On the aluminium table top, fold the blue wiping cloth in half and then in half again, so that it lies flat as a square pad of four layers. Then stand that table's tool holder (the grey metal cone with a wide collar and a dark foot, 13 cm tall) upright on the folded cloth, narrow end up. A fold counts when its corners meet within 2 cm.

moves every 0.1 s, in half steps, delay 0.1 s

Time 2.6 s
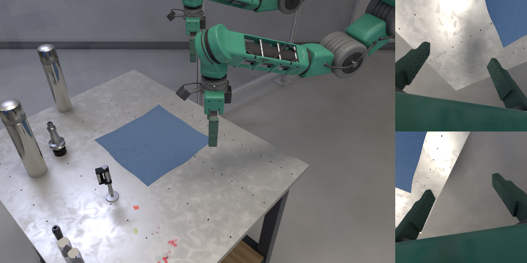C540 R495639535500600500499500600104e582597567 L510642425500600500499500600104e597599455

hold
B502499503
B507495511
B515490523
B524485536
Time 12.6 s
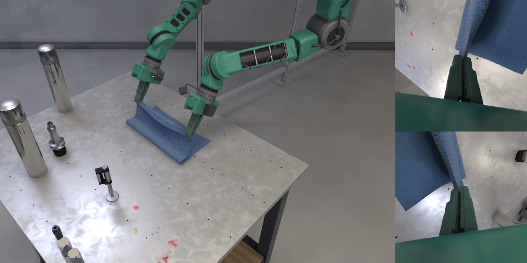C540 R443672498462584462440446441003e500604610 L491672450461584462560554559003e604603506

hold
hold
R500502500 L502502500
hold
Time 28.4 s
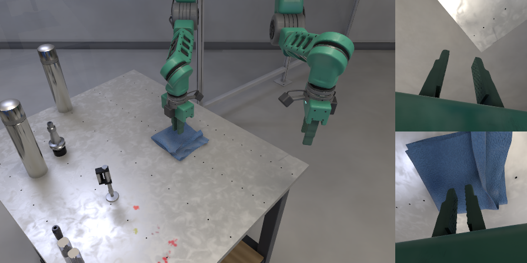C540 R482684470501600499570499429015e488613562 L573643416500600500516500599040e572603508

R492540505
R500532496
R502522496502500500513
R504510498504500504500
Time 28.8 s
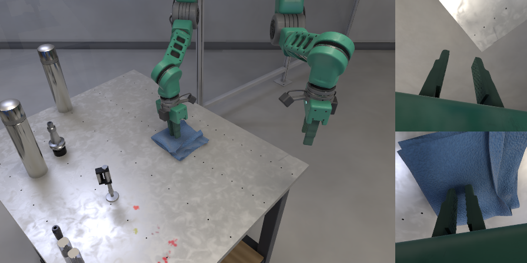C540 R480691472508599491570488429015e488615570 L573643416500600500516500599040e572603508

R508500493506500506526
R511498491506500506500
R511498489504500504532
R511498491504500504500
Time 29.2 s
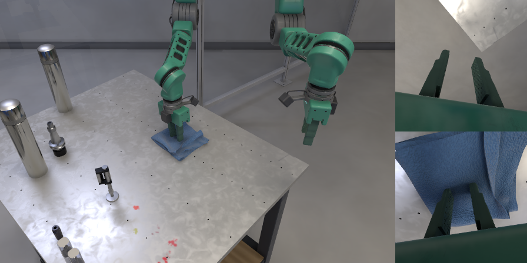C540 R482691470505600495570493429033e487615567 L573643416500600500516500599040e572603508

R511498491502500504529
R509500491502500502500
R510500493502500500525
R510502493502500500500
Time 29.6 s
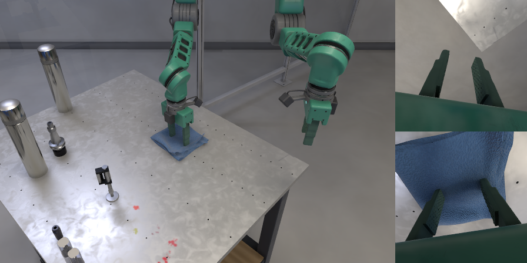C540 R484689467503600497570496429072e488614563 L573643416500600500516500599040e572603508

R512502493502500502520
R512502493
R512502493
R508506497
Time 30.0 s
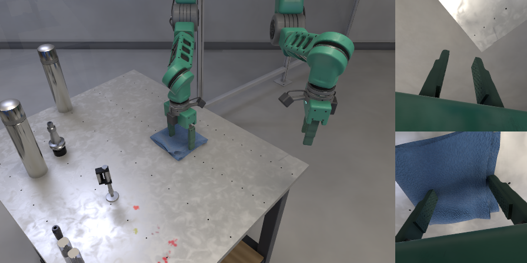C540 R486689465501600498570498429092e488614561 L573643416500600500516500599040e572603508

R504502500502500500500
R502486502502500502500
R498468500502500502500
R481456493
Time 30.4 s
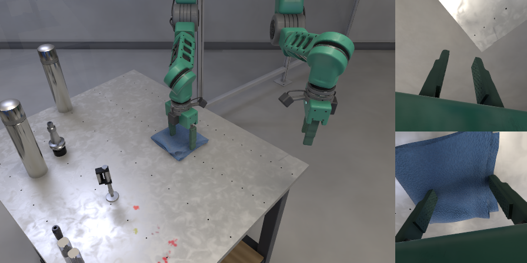C540 R487687465500600499570500429092e488614560 L573643416500600500516500599040e572603508

R461460485
R444478476
R438498474
R453522481
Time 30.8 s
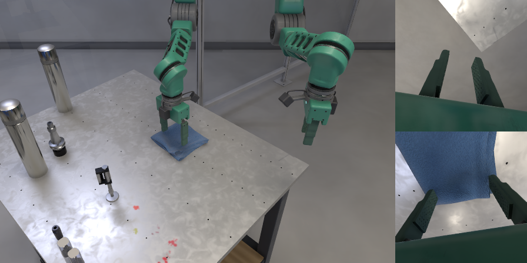C540 R478681462500600500570500429092e487612557 L573643416500600500516500599040e572603508

R471534490
R488540497
R496534498
R500522498
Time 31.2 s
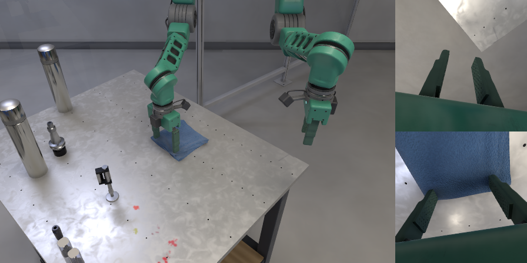C540 R473687460500600500570500429092e485612553 L573643416500600500516500599040e572603508

R502508500
R500482502
R500454502
R500418500
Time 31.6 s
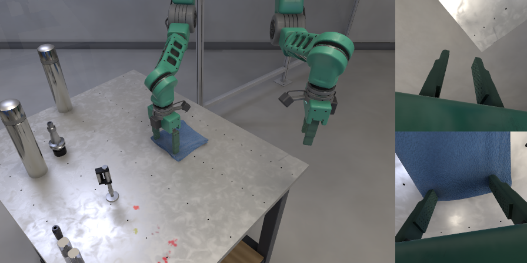C540 R473686460500600500570500429092e485612553 L573643416500600500516500599040e572603508

R500406500
R500438500
R500478500
R502498502
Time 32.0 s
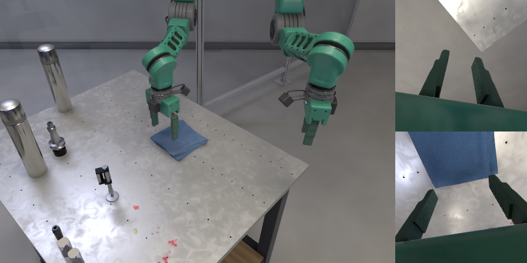C540 R473672460500600499570500429092e485610554 L573643416500600500516500599040e572603508

hold
R500500500500500500460
R506508494502496502460
R513516481504490504460
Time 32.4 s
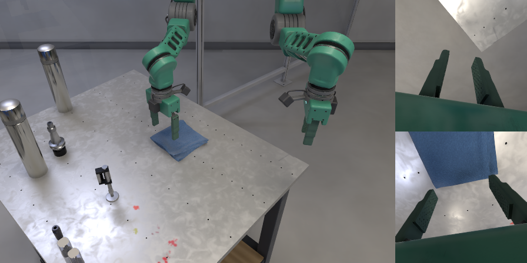C540 R473672460500600500570500429092e485610554 L573643416500600500516500599040e572603508

R520522473504486506500
R524524468505484508500
R524526470507482508460
R524526470507482508460
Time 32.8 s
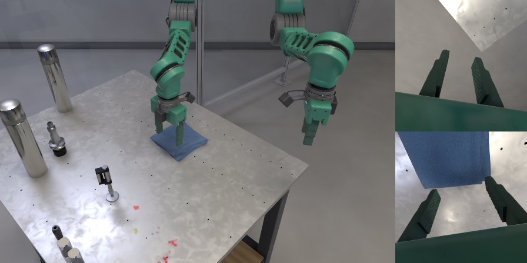C540 R477677455495600503577506436075e486609548 L573643416500600500516500599040e572603508

R522526472505484508460
R518526477505484508460
R515524483502488504465
R507524487500494502500
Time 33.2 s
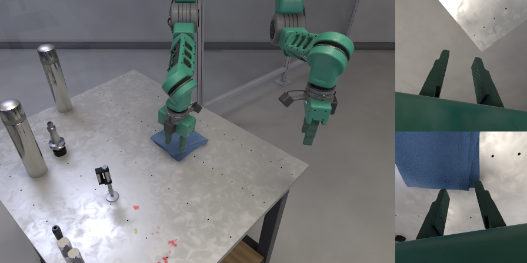C540 R481682449489599507583513446039e488606539 L573643416500600500516500599040e572603508

R504526494
R502526498
R502518500
R500510500
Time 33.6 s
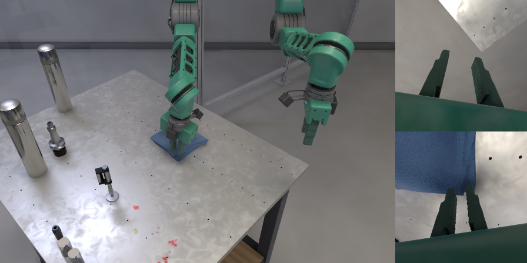C540 R482688448489599507584513447018e489605537 L573643416500600500516500599040e572603508

hold
hold
hold
R500508498500508500500
R500516496502514500500
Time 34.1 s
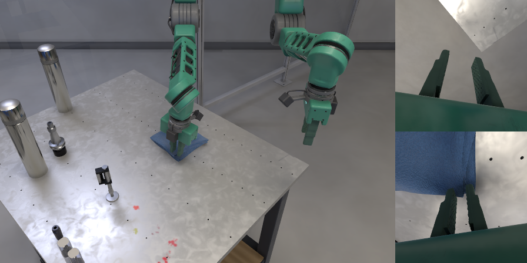C540 R482688448489599506584513447018e489605536 L573643416500600500516500599040e572603508

R500520496502512500500
R500516498
R500512502
R502508500500500500495
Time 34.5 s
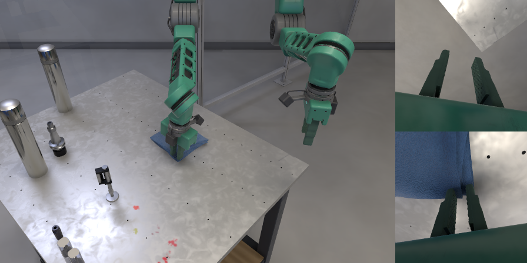C540 R482691447490599508580513441018e489604534 L573643416500600500516500599040e572603508

R502504498500500502500
R504504498502500506491
R506506500505500508500
R506506500507500508500
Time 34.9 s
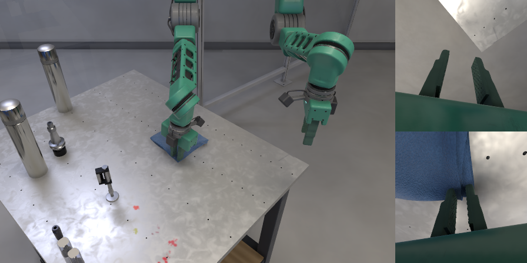C540 R482692447488599508580515441017e489604533 L573643416500600500516500599040e572603508

hold
hold
hold
R500502502
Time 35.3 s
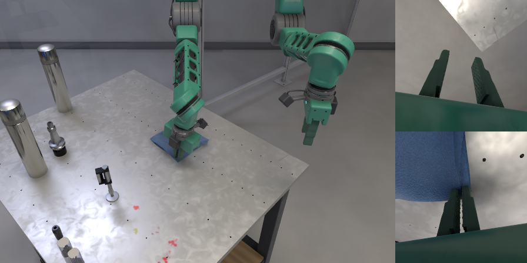C540 R483692447485598511579519442007e490602530 L573643416500600500516500599040e572603508

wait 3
R500496502
R500490502
R500480500
R500468498500502500540
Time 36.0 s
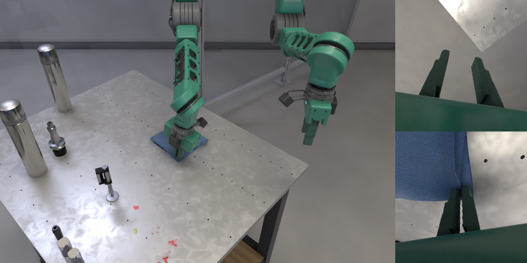C540 R483691447485598511579519442007e490602530 L573643416500600500516500599040e572603508

R498460500496514496540
R492456505491528493540
R489446509485544489540
R487436511483552485540
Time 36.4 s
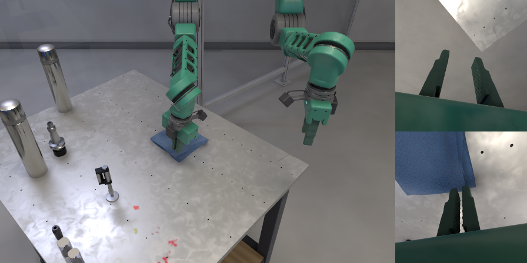C540 R482683447489599509571514431007e489604534 L573643416500600500516500599040e572603508

R489440509485548485540
R490454507489536489540
R494476502494520494539
hold
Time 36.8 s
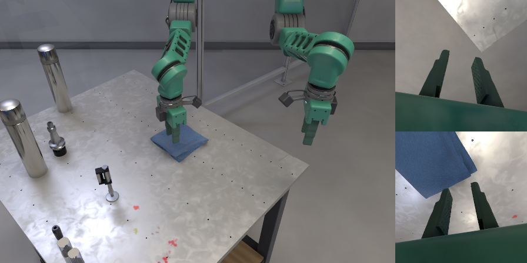C540 R480672449499600500548500412038e486607543 L573643416500600500516500599040e572603508

hold
hold
hold
hold
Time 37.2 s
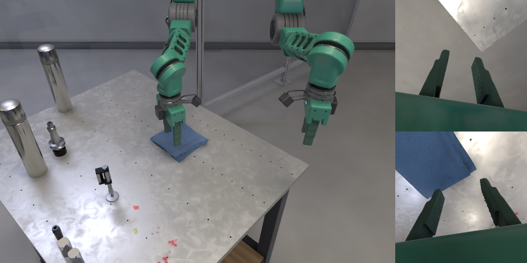C540 R480671449500600500547500412064e486607544 L573643416500600500516500599040e572603508

hold
R482486507500518498500
R461472513500540496500
R435458520500560496500
R424454525500574496500
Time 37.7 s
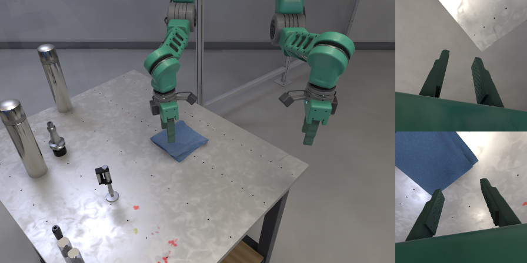C540 R475668451502600499530499405064e485608545 L573643416500600500516500599040e572603508

R418452526500580494500
R416456528500580494500
R408460528500580494500
R404466531500582494500
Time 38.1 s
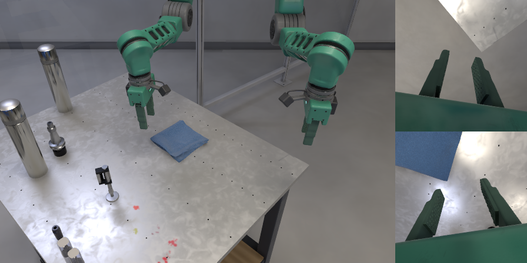C540 R458658456505600497474498403064e481608548 L573643416500600500516500599040e572603508

R402474531500580494500
R400480529498580494500
R406490527490578495500
R409492522482578497500
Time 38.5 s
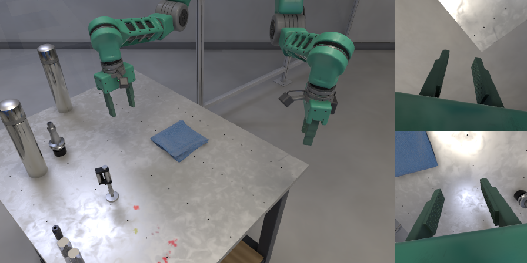C540 R438653462506599492426499433064e476608550 L573643416500600500516500599040e572603508

R413498522480578497500
R413498520478578498500
R409502520478578498500
R407502522476578498500
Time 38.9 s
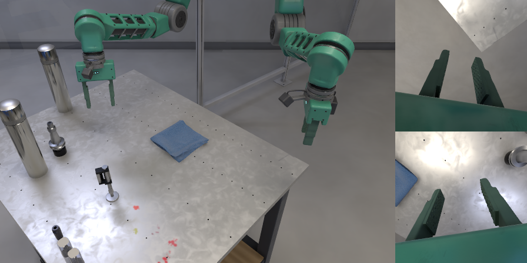C540 R420652467499597475402495482064e474611557 L573643416500600500516500599040e572603508

R405504523478578498500
R407506524478574498500
R421506519482562499500
R441504516486546501500
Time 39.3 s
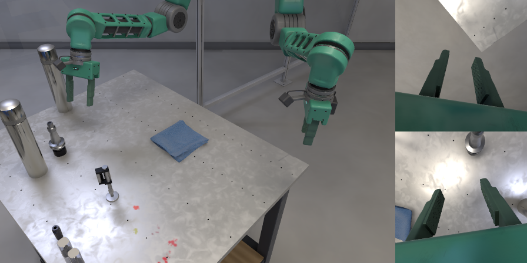C540 R401654471485592464406498535064e474613561 L573643416500600500516500599040e572603508

R468504508492526501500
R490502503498510500500
R500500500
hold
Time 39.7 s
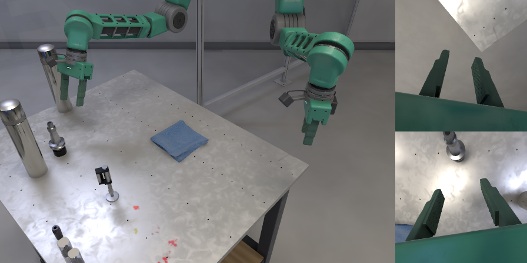C540 R395654473479591463413500550064e474614563 L573643416500600500516500599040e572603508

hold
R491514485
R482528467
R473542452
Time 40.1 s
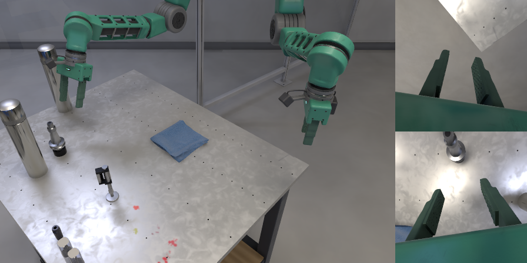C540 R394656471479591464413500550064e473614562 L573643416500600500516500599040e572603508

R470548446
R470548448
R475540452
R477532459
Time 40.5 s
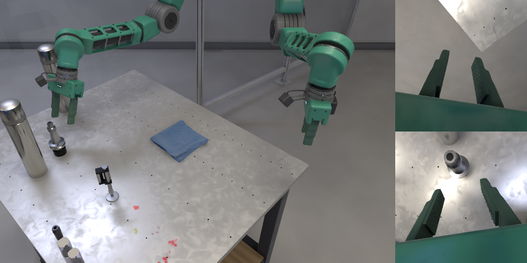C540 R388665461479591464413500550064e466611554 L573643416500600500516500599040e572603508

R482526467
R484522473
R486520475500500500484
R486518475
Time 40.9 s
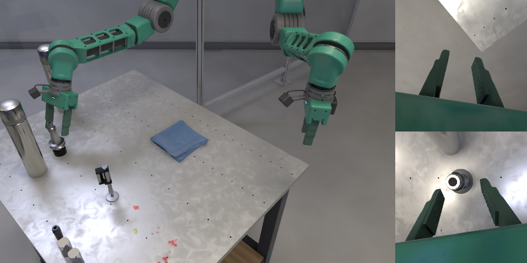C540 R384671454479591464413500550064e461608548 L573643416500600500516500599040e572603508

R486516477
R491510485e489498487 Le500498500
R495504492
hold
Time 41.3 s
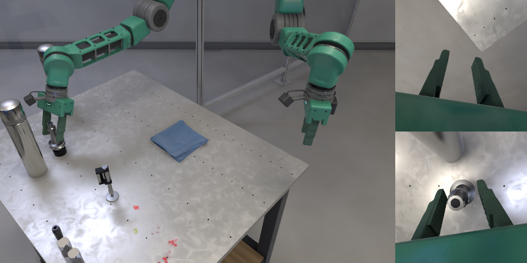C540 R382673450479591464413500550049e458605543 L573643416500600500517500599040e572603508

R500498500498500500460
R500500500500500500460
R500502502500500500460
R500500500500500500465
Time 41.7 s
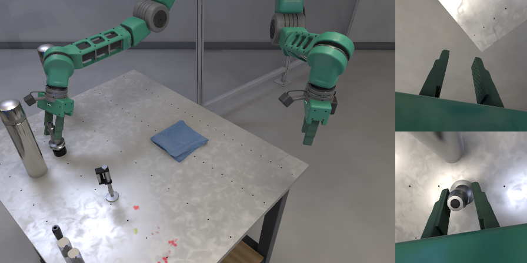C540 R382673450479591463413500550027e458605543 L573643416500600500516500599040e572603508

hold
hold
hold
hold
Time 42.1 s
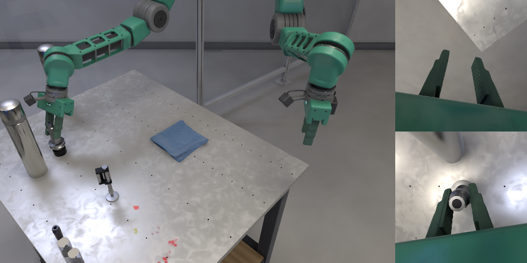C540 R382673450479591463413500550026e458606543 L573643416500600500516500599040e572603508

R504482504
R511464507
R531454508498496500500
R555460508498490502500
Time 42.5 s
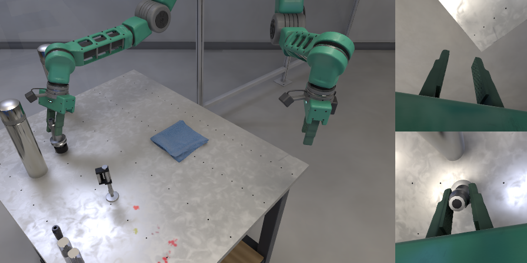C540 R384670451479591464413500550026e459606544 L573643416500600500516500599040e572603508

R585476512500484500500
R603486513500482500500
R607490513500482500500
R609490513500480500500
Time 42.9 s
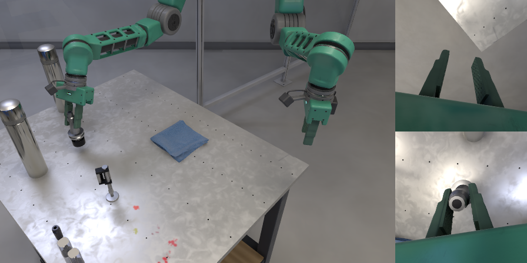C540 R401666454483591462409500540026e468612552 L573643416500600500516500599040e572603508

R611490514500480500500
R611492514498480500500
R611492514498480500500
R611492512500480500500
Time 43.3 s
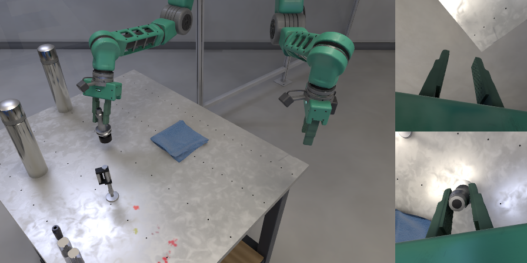C540 R424665457488591459404500528026e479616562 L573643416500600500516500599040e572603508

R611490512500480500500
R611492514500480500500
R613492516500480500500
R611494516500480498500
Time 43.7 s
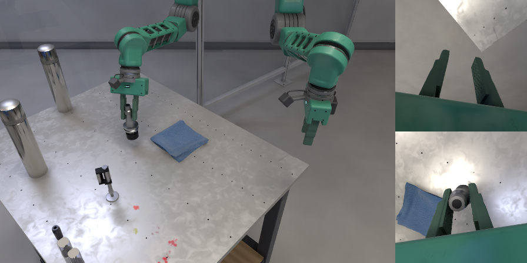C540 R450663461494591459401499512026e487618575 L573643416500600500516500599040e572603508

R605494513498482498500
R601498513500484498500
R597504513500486500500
R591508514500488500500
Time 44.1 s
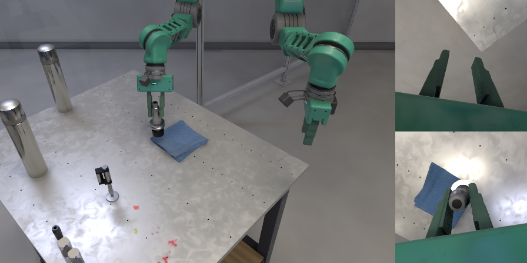C540 R468663463499591458400500502026e489618581 L573643416500600500516500599040e572603508

R575510511500492500500
R559508510500494500500
R532502504
hold
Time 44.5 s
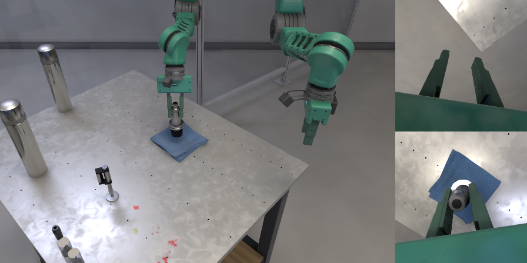C540 R483665466501591458400499496026e489618586 L573643416500600500516500599040e572603508

hold
hold
hold
R500514498
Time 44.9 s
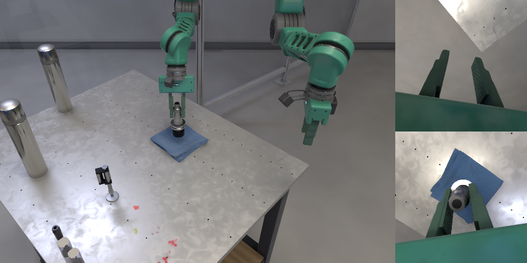C540 R483665466501591458400500496026e489618586 L573643416500600500516500599040e572603508

R498530496
R498532498
R498522498
R500514498
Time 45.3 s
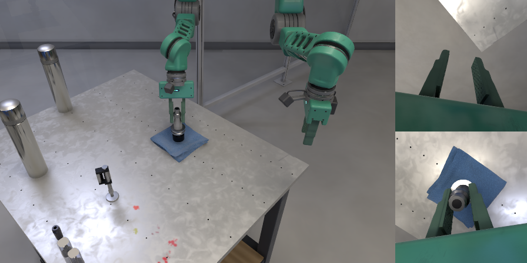C540 R483671465501591458400500496026e489618586 L573643416500600500516500599040e572603508

R500512498
R500506500
R500506502
hold
hold
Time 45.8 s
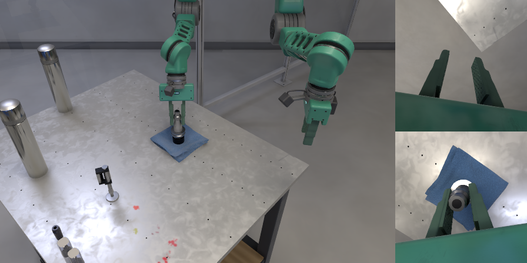C540 R483673465501591458400500496026e489618586 L573643416500600500516500599040e572603508

R500506502500500500538
hold
R500504502
hold
R500502502
R500498500
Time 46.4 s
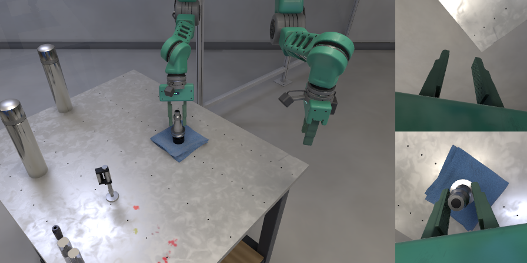C540 R483673465501591458400500496039e489618586 L573643416500600500516500599040e572603508

R500496500
R500492502
R499476512
R500454524
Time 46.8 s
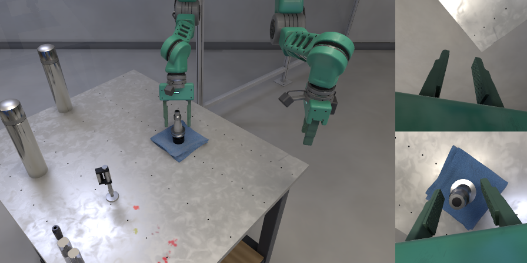C540 R483672465501591458400500496064e489618586 L573643416500600500516500599040e572603508

R498434532502498500500
R500422536506500500500
R501410540514500499500
R503404542522500500500
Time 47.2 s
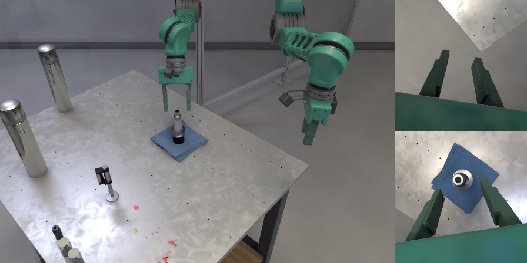C540 R483656473501592461400500496064e489617590 L573643416500600500516500599040e572603508

R502414536524500500500
R504434528520500501500
R503464516512500501500
hold
